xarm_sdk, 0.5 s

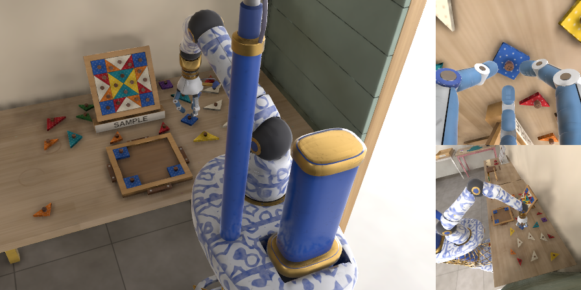R 587 22 51, -1 1 -100, -60 80 2, 32, tips 0 -23 146, 21 12 147, -21 12 146. Base. Camera -702 492 1107, 68 -31 -67, -38 -92 4
arm.set_servo_cartesian([586.8, 21.8, 50.9, 179.1, -0.3, -143.3])
arm.set_gripper_position(189)
arm.move_thumb(0.0, -23.4, 146.2)
arm.move_index(20.6, 12.3, 146.6)
arm.move_middle(-20.7, 11.9, 146.2)
base.move(0.0, 0.0, 0.0)

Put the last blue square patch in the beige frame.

arm.set_servo_cartesian([587.9, 22.3, 25.3, 179.1, -0.3, -143.3])
arm.set_gripper_position(110)
arm.move_thumb(0.0, -16.9, 146.2)
arm.move_index(13.5, 7.6, 146.7)
arm.move_middle(-14.7, 8.8, 146.3)
